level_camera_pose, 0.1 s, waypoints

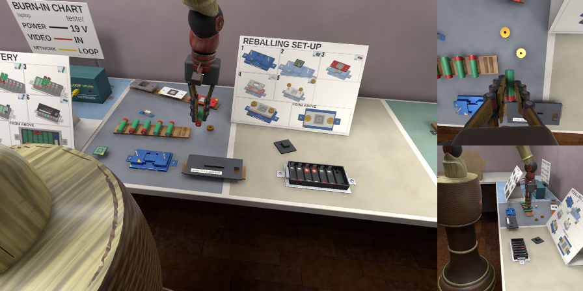R -49 458 626, -8 100 1, 99 8 -10, 17. Base. Camera 569, 1 69 73, 100 -2 0
R488614406492600501599508490017 B500500500

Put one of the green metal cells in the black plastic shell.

R505615397489599501599511490000
